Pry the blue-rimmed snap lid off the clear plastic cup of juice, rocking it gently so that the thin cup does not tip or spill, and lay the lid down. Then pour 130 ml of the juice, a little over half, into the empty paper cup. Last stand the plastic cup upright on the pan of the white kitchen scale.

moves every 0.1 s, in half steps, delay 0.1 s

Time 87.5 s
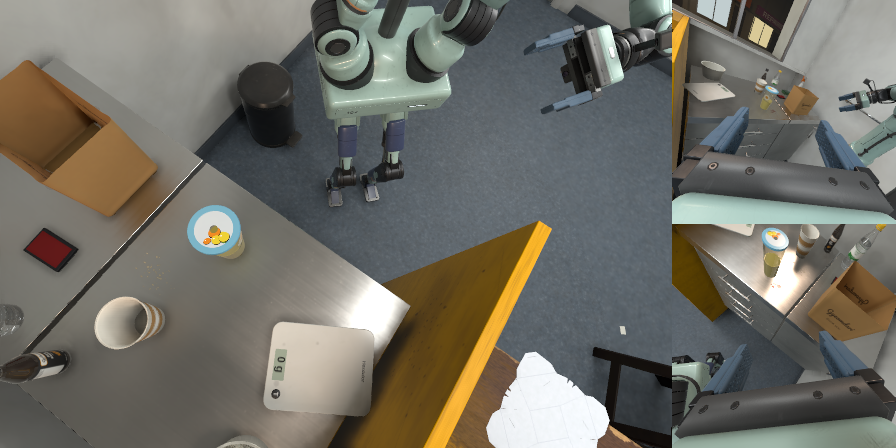C573 R454615387485576437408466481094e536579412 L595609348407507464464471589094e630583438

hold
R499504494498500499500
R498512483497498497500
R496528461495498493500
R493546438492496488500
R491560416490494484500
R488572400487492482500
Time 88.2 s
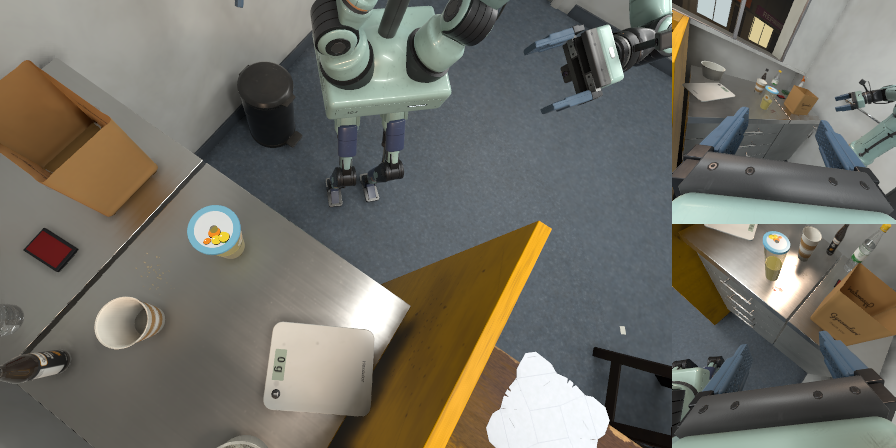C573 R453620380490574434407470481094e533578412 L595609348407507464464471589094e630583438

R487576392485492480500
R488578390485494480500e434488490
R488578390485494480500e423490487
R487578392484494482500e413494484
R488578390484492482500e400498484
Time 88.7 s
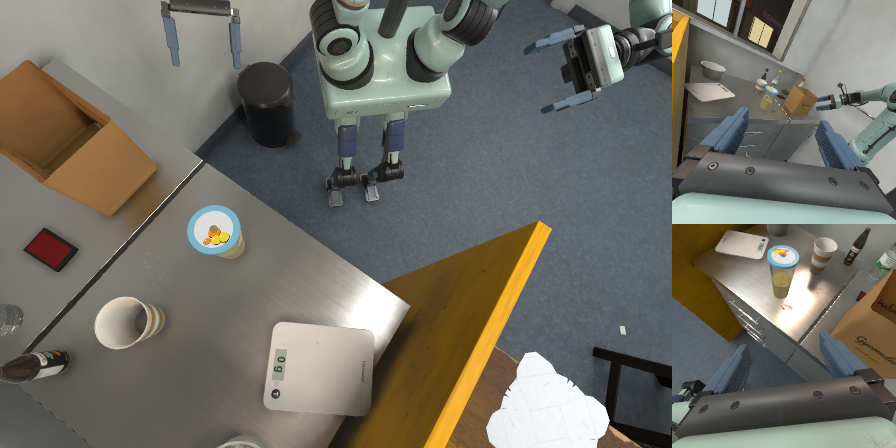C573 R451636357504568426404482478094e518576410 L595609348407507464464471589094e630582438

R487578392484492482500e392506477
R487578389485492480500
R487578389485494480500
R487576389485494480500
R490578392484494482500
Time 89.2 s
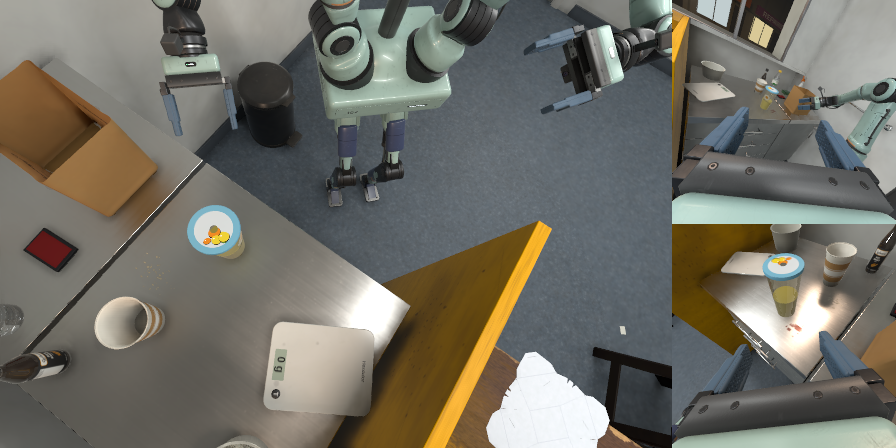C573 R449653333518558420404494473094e493579403 L595609348407507464464471589094e630583438

R495576398487496487500
R504576406491498492500
R510562424
R510546446498500499500
R507526469
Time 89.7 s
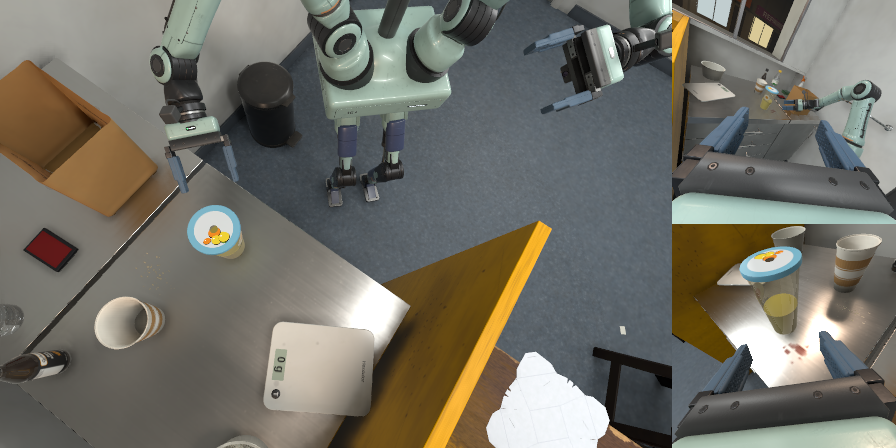C573 R450669313525550417404500471094e476588394 L595609348407507464464471589094e630583438

hold
R501504496
hold
hold
R503504490
R508510478 L498500499
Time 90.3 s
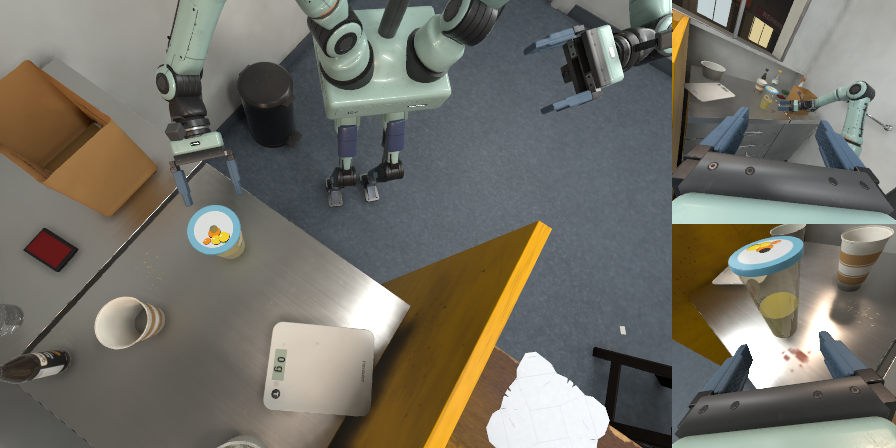C573 R450672310525550417404500471094e475589393 L595609348407507464464471589094e630583438

R514520454 L489502494500500497500
R519526435 L476506488
R523528421 L452512477499502492500
R524524416500500500497 L429520463497502487500
R522516425 L408524452497502482500
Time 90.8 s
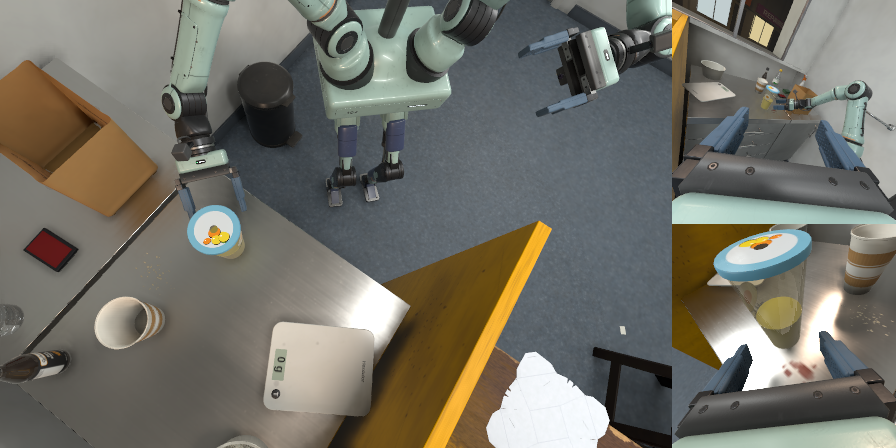C573 R454676298525550417404500471094e471594387 L590611345407509465463472589094e630582435

R517510437500500500497 L396528447498502480500
R512504453 L390528445498502478500
R509502466500500500497 L389530444498502478500
R505500481 L388530441496500479500
R502500491500500500497 L388530441496500479500
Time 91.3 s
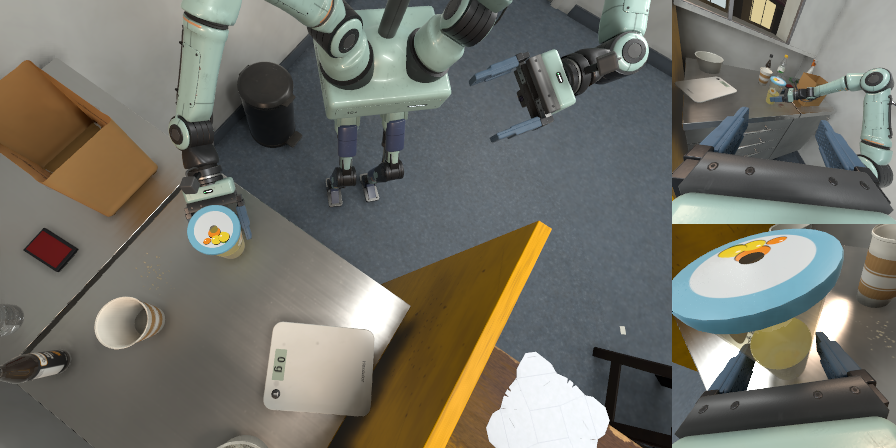C573 R458678286526550417404500471085e469597383 L568617333409523466462480590094e627582423

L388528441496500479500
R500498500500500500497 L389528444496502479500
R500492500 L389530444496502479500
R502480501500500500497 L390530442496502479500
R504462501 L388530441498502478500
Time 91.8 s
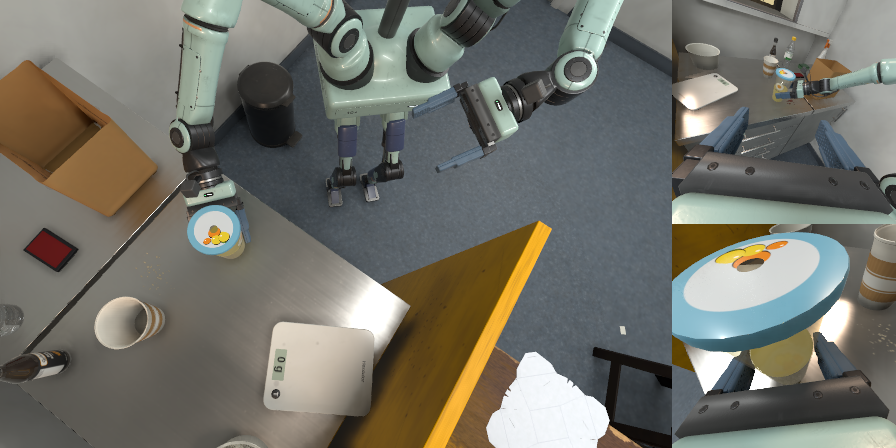C573 R458677286525550417404500471077e469597383 L541624319414538467460489591094e619584406

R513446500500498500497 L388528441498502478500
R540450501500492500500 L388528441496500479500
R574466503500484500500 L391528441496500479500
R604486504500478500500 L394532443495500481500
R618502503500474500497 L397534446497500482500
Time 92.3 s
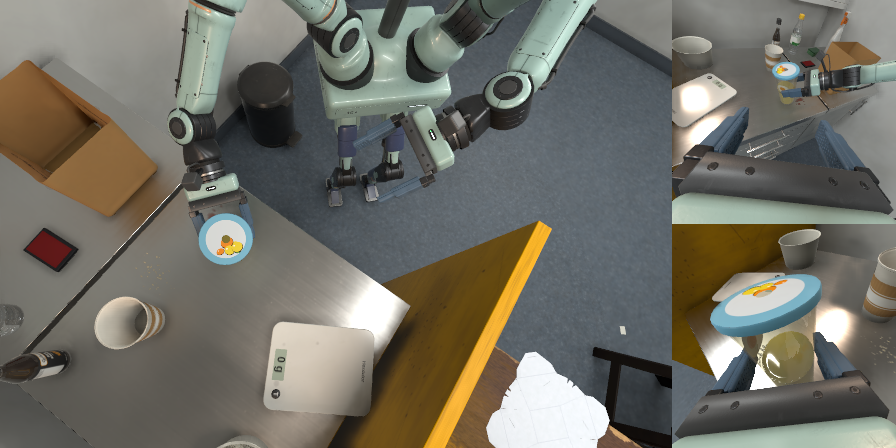C573 R468668287531550419407500464082e475592386 L518630306420551468461497592094e601589389

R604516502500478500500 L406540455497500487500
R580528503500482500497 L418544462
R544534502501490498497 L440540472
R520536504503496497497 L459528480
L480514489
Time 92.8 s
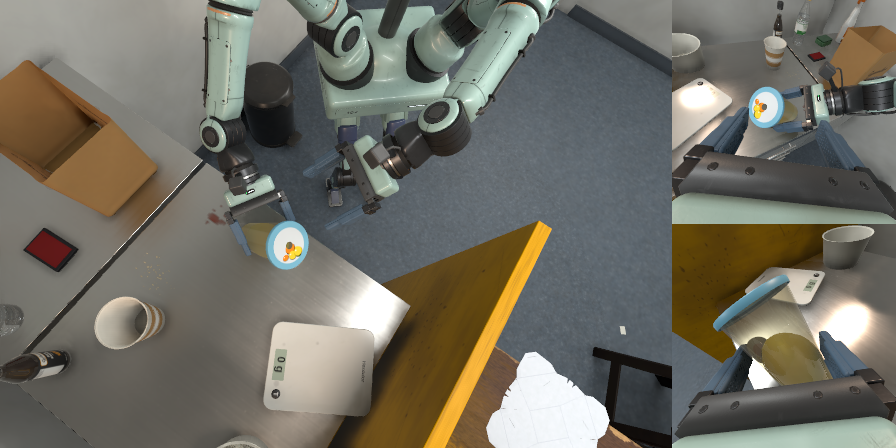C573 R483671287540549423412497453094e476592385 L502638298423555468461500592094e586597380

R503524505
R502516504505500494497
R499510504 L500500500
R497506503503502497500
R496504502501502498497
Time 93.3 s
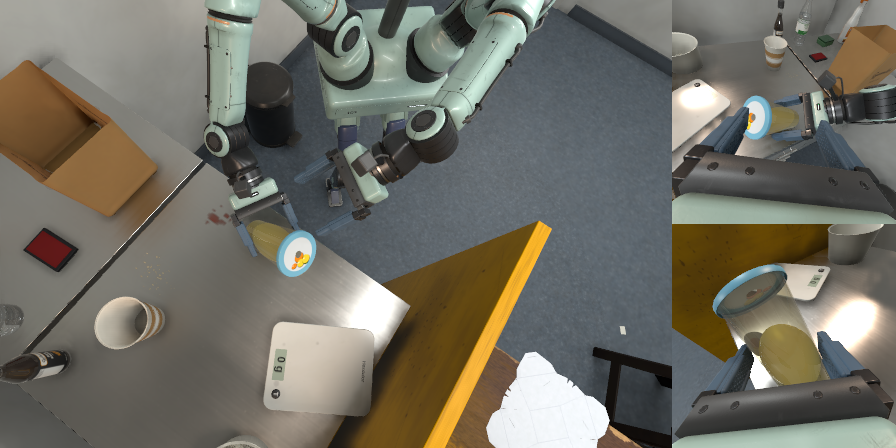C573 R484674287541550424412499452089e475593384 L500639297423555467461500592094e585598379

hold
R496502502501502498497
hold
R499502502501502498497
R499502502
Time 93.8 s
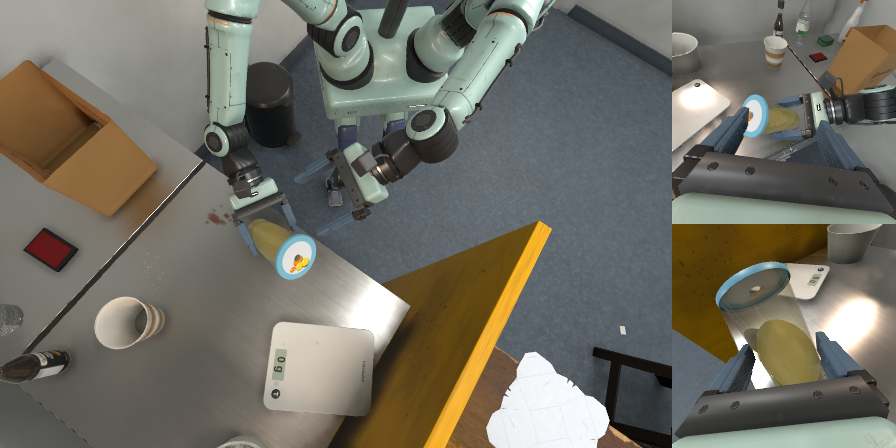C573 R484674287540550423412499453084e475593384 L500639297423555467461500592094e585598379

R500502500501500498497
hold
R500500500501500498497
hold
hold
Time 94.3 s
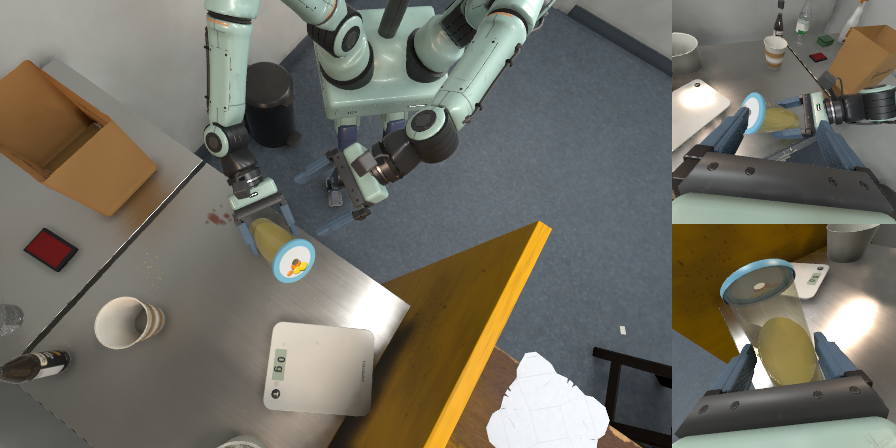C573 R484675287541550423412500453080e475593384 L500639297423555467461500592094e585598379

R499500502499498502497
R499500502500496503500
R500500503499492504500
R502500501498490506497
R502500501495484509500
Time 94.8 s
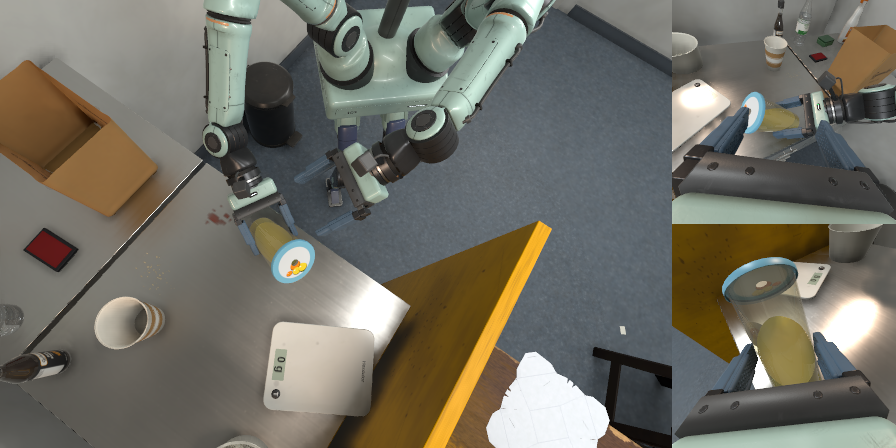C573 R484675287542551425413498450078e474593384 L500639297423555467461500592094e585598379

R502498501496480512500
R500498503494478513497
R502500504493476515500
R502500504493476515497e487508497
R500500503495476516500
